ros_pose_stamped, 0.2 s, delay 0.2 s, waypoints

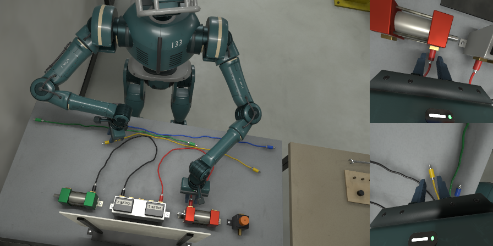R 351 -188 64, 11 -32 -94, -95 -32 0, 27. L 605 177 58, 35 -3 -94, -8 -100 0, 27. Base. Camera 863 28 1343, -43 8 -90, -4 99 10
right_pose: {position: {x: 0.3505, y: -0.1880, z: 0.0640}, orientation: {x: 0.802, y: -0.572, z: 0.138, w: 0.100}}
right_gripper: {position: 0.0274}
left_pose: {position: {x: 0.6050, y: 0.1774, z: 0.0577}, orientation: {x: 0.983, y: -0.039, z: 0.178, w: 0.006}}
left_gripper: {position: 0.0274}
base: {forward: 0.0000, left: 0.0000, turn_left: 0.000}

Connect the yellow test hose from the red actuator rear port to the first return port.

right_pose: {position: {x: 0.3504, y: -0.1881, z: 0.0647}, orientation: {x: 0.804, y: -0.569, z: 0.138, w: 0.099}}
left_pose: {position: {x: 0.5707, y: 0.2119, z: 0.0944}, orientation: {x: 0.983, y: 0.050, z: 0.179, w: -0.010}}
